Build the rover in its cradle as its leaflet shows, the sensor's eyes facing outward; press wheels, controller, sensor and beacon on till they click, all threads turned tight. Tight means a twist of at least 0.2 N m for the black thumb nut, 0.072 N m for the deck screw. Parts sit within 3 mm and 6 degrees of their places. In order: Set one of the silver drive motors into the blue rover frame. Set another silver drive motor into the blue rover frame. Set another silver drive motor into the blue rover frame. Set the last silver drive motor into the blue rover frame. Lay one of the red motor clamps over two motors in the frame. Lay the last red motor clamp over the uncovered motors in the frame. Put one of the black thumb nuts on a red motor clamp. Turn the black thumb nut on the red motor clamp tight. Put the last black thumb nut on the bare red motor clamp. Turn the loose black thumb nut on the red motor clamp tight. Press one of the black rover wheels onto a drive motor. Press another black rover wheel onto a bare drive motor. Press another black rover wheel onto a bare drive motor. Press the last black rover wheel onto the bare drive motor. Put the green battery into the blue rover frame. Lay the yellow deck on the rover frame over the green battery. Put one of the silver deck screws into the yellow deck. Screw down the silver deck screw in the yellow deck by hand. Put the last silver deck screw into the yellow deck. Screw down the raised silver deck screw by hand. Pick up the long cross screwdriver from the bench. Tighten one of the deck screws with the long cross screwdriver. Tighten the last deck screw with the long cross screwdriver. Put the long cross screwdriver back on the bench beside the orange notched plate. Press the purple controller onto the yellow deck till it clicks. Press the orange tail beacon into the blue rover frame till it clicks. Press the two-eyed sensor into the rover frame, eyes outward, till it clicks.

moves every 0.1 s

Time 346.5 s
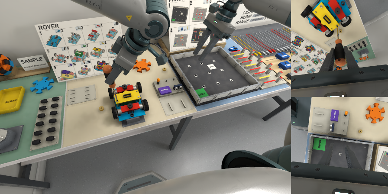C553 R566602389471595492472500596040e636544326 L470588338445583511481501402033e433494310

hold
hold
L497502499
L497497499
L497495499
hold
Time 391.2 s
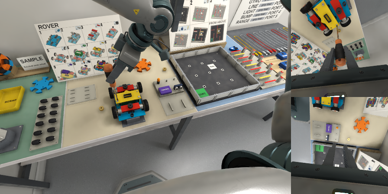C553 R530568389500600500472500596026e601520346 L471586338443582504492500400032e439490307

hold
hold
hold
hold
R496504495499500503500
R491510489498500507500
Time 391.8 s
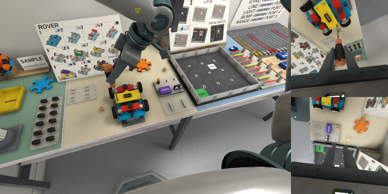C553 R530568388498600500472500596026e601521346 L471587338443582503495500400032e440491308

R483521479496500514500
R475531470494500521508e529531493
R469539463492500528500e537542489
R464544458490500532500e541550485
R462546455489500534500e541556482
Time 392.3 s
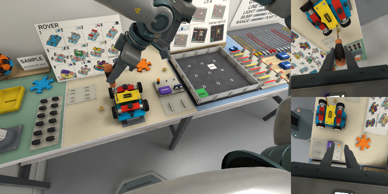C553 R519583376467594490471500596034e613533343 L471587338443582503495500400032e440491308

R462545454489500535500e540557479
R462544454490500536500
R463543455490500536500
R464542456490500534500
R465540459491500532500
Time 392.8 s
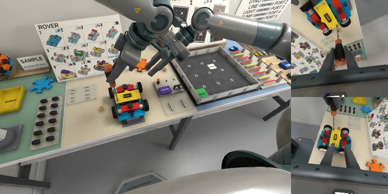C553 R504601358428566478470500596034e627556334 L471587338443582503495500400032e439491308

R465536465493501526500
R466532472494501519500
R467526479
R469521485498500506500
R475515490
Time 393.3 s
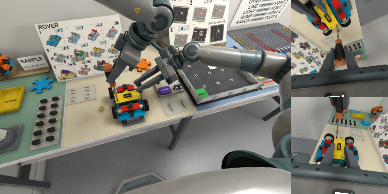C553 R491613348416547474471500596034e626573331 L471587338443582503495500400032e440491308

R483510494
R491506496
hold
R498500498
hold
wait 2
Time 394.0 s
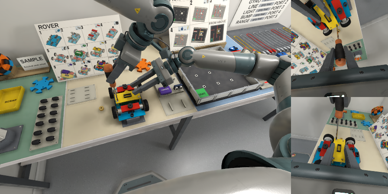C553 R488615347415546474471500596034e623575333 L471587338443582503495500400032e440491308

hold
R499499499
R498498499
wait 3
R498501498
R495503497
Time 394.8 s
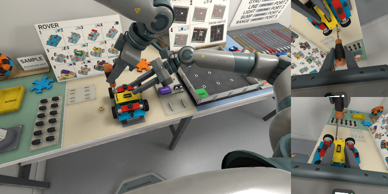C553 R487615347415546474471500596034e623575333 L471587338443582503495500400032e440491308

R491507496e493501505
R487510495e490504506
R485512495
R485512495
R487511495
